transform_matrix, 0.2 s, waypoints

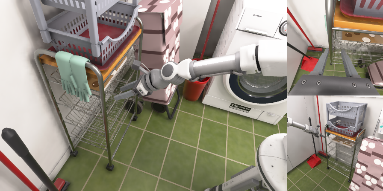R 765 38 728, 75 0 -67, 1 -100 0, 42. Camera 546 507 1258, 18 -67 -72, -94 -33 8
matrix: 0.666 0.007 0.746 0.765 0.006 -1.000 0.004 0.038 0.746 0.002 -0.666 0.728; gripper: 0.042

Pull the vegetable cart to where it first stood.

matrix: 0.672 0.005 0.740 0.823 0.003 -1.000 0.005 0.062 0.740 -0.001 -0.673 0.731
